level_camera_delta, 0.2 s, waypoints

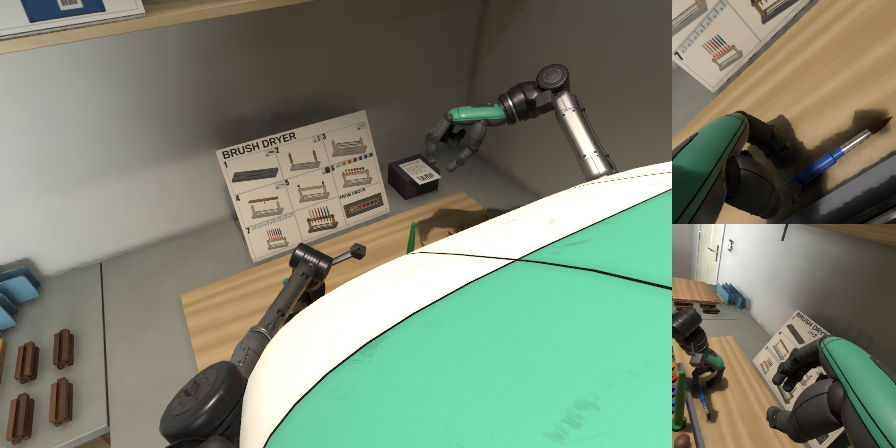R 188 432 660, -42 88 -20, -87 -33 36, 23, tips 15 28 124, 24 65 126, 7 66 126, -10 40 66, -21 39 59. L -81 736 548, 9 98 -20, 40 -22 -89, 21, tips 15 -28 124, 24 -65 126, 6 -65 125, -10 -40 67, -21 -39 60. Base. Camera 763, -3 66 75, 100 5 0

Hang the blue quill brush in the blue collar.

R500500500500500500499t500499500i500500500m500500500r500500500l500500500 L494503513511500505499t500500500m500501499r500500500l500500500 B500500500
